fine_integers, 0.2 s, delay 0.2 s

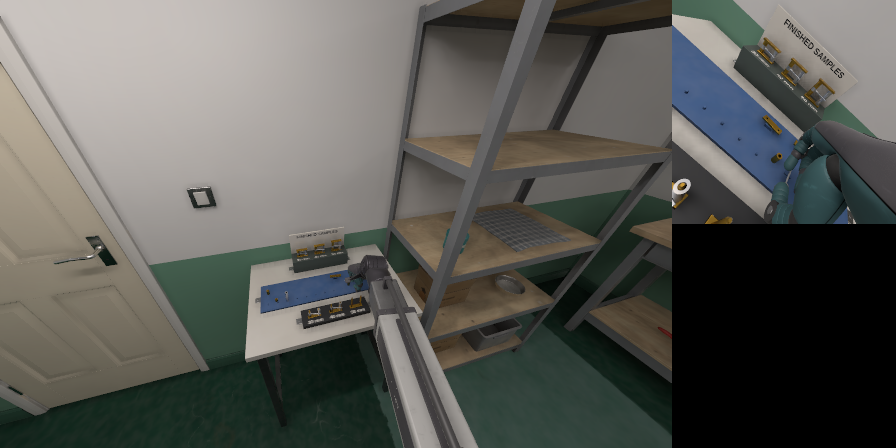R 697 163 72, 0 0 -100, 91 41 0, 3, tips 18 32 104, 18 64 105, 7 36 86, -9 31 78, -18 32 70. Base. Camera 43 180 783, 84 8 -53, 9 -100 0
69667,16316,7199,17097,26349,-85,329,1776,3174,10402,1803,6397,10472,674,3609,8567,-854,3123,7831,-1791,3197,6985,0,0,0

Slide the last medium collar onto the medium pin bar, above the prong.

77130,9517,6637,16805,26432,-135,292,1770,3169,10402,1794,6374,10468,574,3587,8690,-860,3110,7790,-1772,3219,7043,3,2,-1
